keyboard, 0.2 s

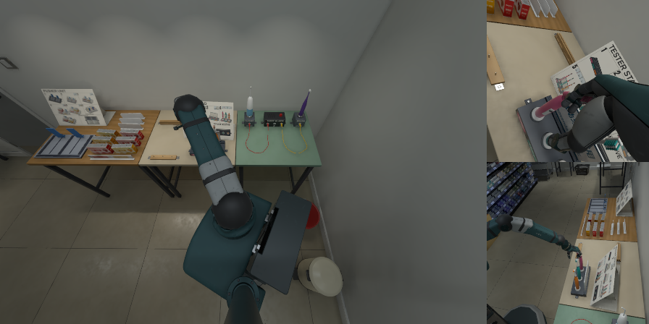R -346 812 739, 8 99 -15, -45 17 88, 48, tips 15 15 124, 24 79 126, 7 78 125. Base. Head -64 57. Camera 1055, 0 84 54, 100 0 0

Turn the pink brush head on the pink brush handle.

> f4 w1 i5 j2 index -1 -1 -1
